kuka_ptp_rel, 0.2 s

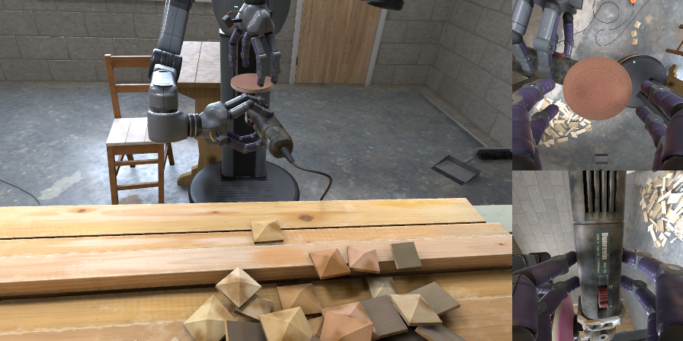R joints 31 13 -13 75 104 -97 104, 638 3 970, -26 96 -10, 1 -10 -99, 58, tips 22 -37 175, 22 41 175, -22 42 175, -22 -37 175. L joints 90 29 -81 97 -89 99 -84, 518 -21 1075, -1 0 -100, -88 -48 0, 127, tips 22 73 176, 22 -73 176, -22 -73 176, -22 73 176. Torso joints 667. Camera 1504 -103 1420, -82 9 -57, 8 100 4

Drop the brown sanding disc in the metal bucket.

R: PTP_REL {A1 -0.12, A2 0.04, A3 0.02, A4 0.25, A5 0.01, A6 0.04, A7 0.08}
R: GRIP(43.3)
L: PTP_REL {A1 -0.77, A2 -0.17, A3 -0.75, A4 0.03, A5 -0.84, A6 -0.73, A7 0.09}
L: GRIP(127.2)
